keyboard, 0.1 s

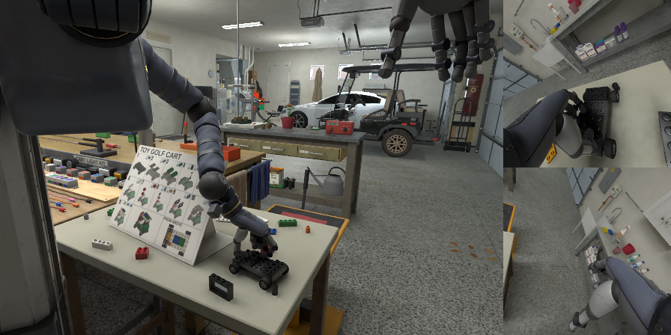R 218 -29 400, 0 100 0, 92 0 40, 96, tips 15 -12 123, 21 106 124, 4 106 125, -13 107 122, -28 104 102. L 12 424 684, 1 100 0, -100 1 3, 19, tips 16 -23 107, 17 -71 108, 7 -43 69, -10 -42 59, -21 -39 54. Base. Camera 458, 0 25 97, 100 -1 0

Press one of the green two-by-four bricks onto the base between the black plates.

L> r2 middle 0 0 1
